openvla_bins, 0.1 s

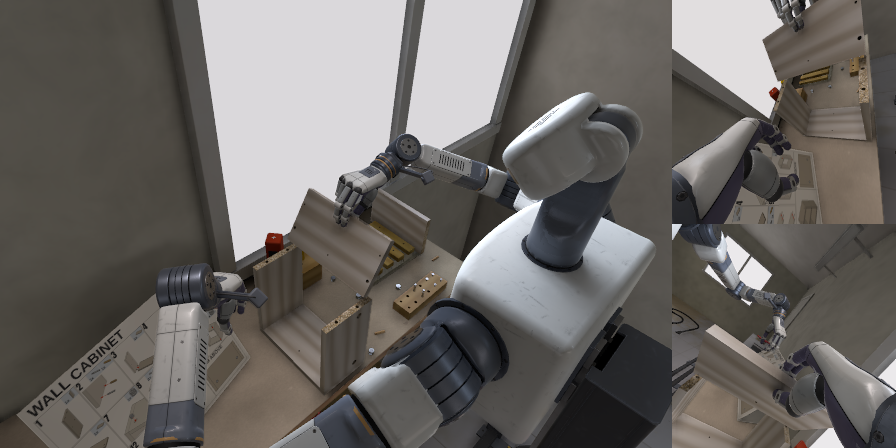R 23 -8 1042, -45 87 19, -57 -11 -82, 10, tips 15 35 124, 23 60 125, 7 60 126, -10 43 56, -22 42 51. L -201 182 887, -3 77 64, -12 63 -77, 36, tips 15 -21 124, 24 -73 126, 7 -73 125, -10 -40 66, -22 -39 59. Base. Camera 1031, 4 -77 -64

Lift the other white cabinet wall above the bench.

122 136 127 118 121 136 0 128 127 129 128 128 128 128 128 128 128 128 128 128 128 128 128 128 128 128 128 128 96 128 128 128 128 128 128 128 128 128 128 128 128 128 128 128 128 128 128
